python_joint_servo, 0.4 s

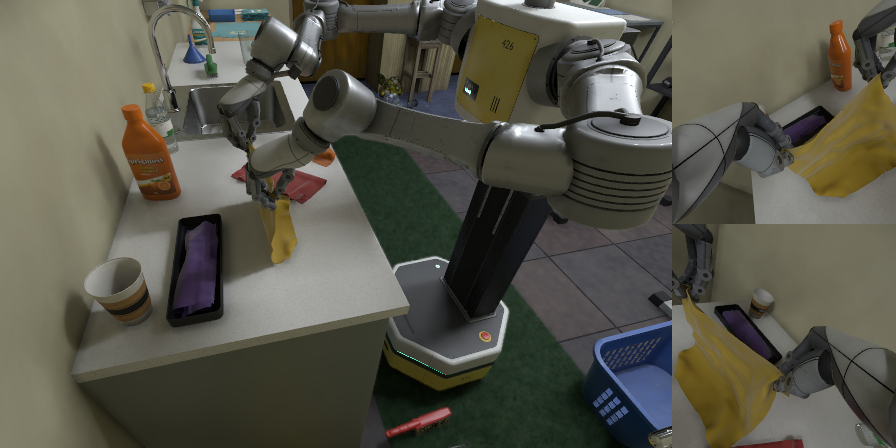R joints 79 43 -73 101 56 -64 62, 727 -24 1104, 0 6 -100, 94 35 2, 0, tips 17 43 135, 27 53 135, 8 55 137, -11 52 131. L joints 74 66 -75 115 54 -57 76, 694 189 1106, 2 -17 -98, -100 8 -4, 0, tips 18 -47 133, 26 -60 136, 6 -57 134, -11 -54 132. Torso joints 793. Base. Camera 738 733 1505, -23 -72 -66, -96 28 3
right.servo_j([1.386, 0.745, -1.272, 1.754, 0.979, -1.109, 1.081])
right.gripper.move(0.000)
right.move_thumb(0.017, 0.043, 0.135)
right.move_index(0.027, 0.053, 0.135)
right.move_middle(0.008, 0.055, 0.137)
right.move_ring(-0.011, 0.052, 0.131)
left.servo_j([1.288, 1.153, -1.305, 2.013, 0.945, -0.994, 1.320])
left.gripper.move(0.000)
left.move_thumb(0.018, -0.047, 0.133)
left.move_index(0.026, -0.060, 0.136)
left.move_middle(0.006, -0.057, 0.134)
left.move_ring(-0.011, -0.054, 0.132)
torso.move(0.793)
base.move(0.000, 0.000, 0.000)

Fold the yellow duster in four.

right.servo_j([1.361, 0.679, -1.288, 1.619, 0.959, -1.044, 1.023])
right.move_thumb(0.020, 0.067, 0.126)
right.move_index(0.022, 0.040, 0.130)
right.move_middle(0.006, 0.045, 0.132)
left.servo_j([1.252, 1.092, -1.317, 1.891, 0.918, -0.935, 1.272])
left.move_thumb(0.019, -0.063, 0.126)
left.move_index(0.023, -0.048, 0.131)
left.move_middle(0.007, -0.054, 0.133)
